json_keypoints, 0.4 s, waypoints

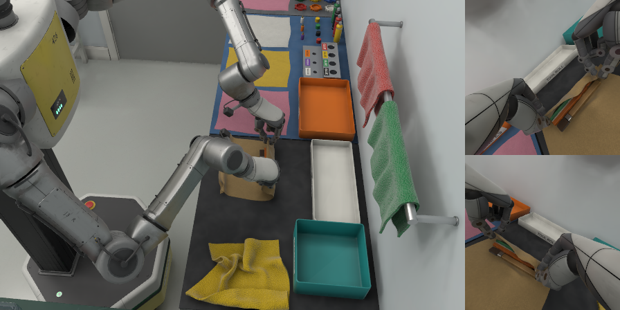R 634 -28 49, -4 24 -97, 99 14 -1, 0, tips 17 44 133, 19 58 134, 7 48 68, -11 46 60. L 651 124 51, 3 -1 -100, -98 21 -3, 0, tips 17 -42 134, 18 -58 135, 7 -49 68, -11 -46 60. Base. Camera 608 -766 1036, -5 64 -77, 100 7 0
{"right": {"points": [638.7, -57.5, 165.4, 623.9, -29.8, 49.1, 643.7, -27.0, 49.0], "thumb": [17.5, 43.5, 133.3], "index": [18.8, 57.9, 134.5], "middle": [6.9, 48.4, 68.2], "ring": [-10.9, 46.3, 60.1]}, "left": {"points": [646.8, 124.3, 170.9, 641.2, 125.8, 50.6, 660.7, 121.7, 51.3], "thumb": [17.2, -42.4, 133.9], "index": [18.3, -58.1, 135.2], "middle": [6.9, -48.8, 67.8], "ring": [-10.7, -46.5, 60.5]}, "base": [0.0, 0.0, 0.000]}

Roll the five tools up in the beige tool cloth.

{"right": {"points": [634.4, -56.9, 163.9, 620.7, -29.8, 47.4, 640.5, -27.3, 47.3], "thumb": [19.0, 57.1, 128.1], "index": [20.5, 44.3, 128.7], "middle": [6.9, 47.9, 68.5], "ring": [-10.8, 46.0, 60.2]}, "left": {"points": [641.1, 125.1, 170.5, 635.5, 126.1, 50.2, 655.1, 122.2, 50.9], "thumb": [18.2, -56.4, 129.0], "index": [20.3, -45.1, 130.2], "middle": [6.9, -49.0, 68.4], "ring": [-10.7, -46.5, 60.4]}, "base": [0.0, -0.1, 0.000]}
